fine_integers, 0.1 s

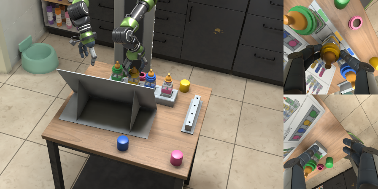R 522 -161 162, 0 0 -100, -76 -65 -1, 60, tips 0 -39 145, 12 38 147, -12 38 147. L 548 64 125, 1 -3 -100, -53 85 -4, 41, tips 0 29 144, 12 -28 146, -12 -30 146. Base. Camera 1981 179 1299, -74 -4 -68, -9 99 4
52205,-16107,16172,-28477,13126,-26,5970,0,-3887,14515,1152,3802,14685,-1151,3783,14657,54842,6370,12501,-8711,30128,-560,4095,0,2881,14438,1152,-2838,14643,-1151,-3011,14643,0,0,0

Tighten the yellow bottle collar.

52213,-16067,16181,-28480,13128,-34,6007,0,-3959,14517,1152,3836,14688,-1152,3754,14662,54838,6478,12519,889,31405,-435,2643,0,522,13577,1151,-840,14050,-1152,-967,14056,0,-3,1
